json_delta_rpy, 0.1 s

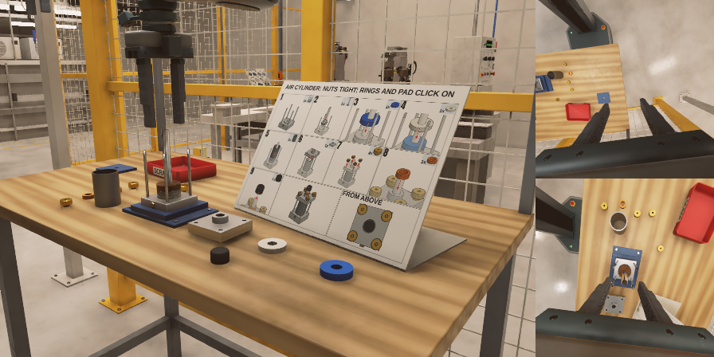R 486 -228 1036, 0 0 -100, 100 1 0, 62. L 560 383 1296, -1 0 -100, -1 100 0, 70. Base. Camera -100 -953 1140, 76 60 -24, 62 -79 -1

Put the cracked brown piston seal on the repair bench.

{"right": {"position": {"x": -0.1, "y": 0.1, "z": -10.9}}}
